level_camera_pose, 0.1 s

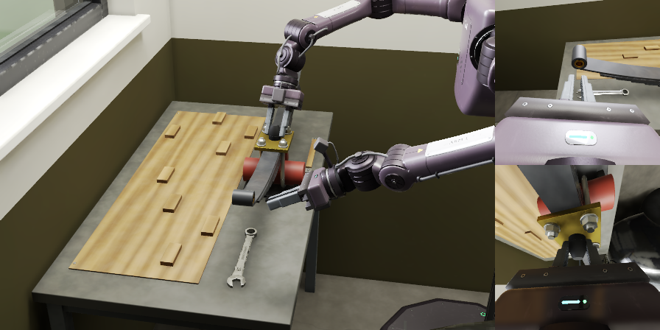R 70 813 1686, -22 83 -52, 93 1 -37, 32. L 53 765 1238, -89 43 12, 21 16 97, 13. Base. Camera 988, 0 48 88, 100 1 0
R517703672478583448593501463032 L513691560411543512521516597013 B500500500

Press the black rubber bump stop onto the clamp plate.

R517703672478583449593501463044
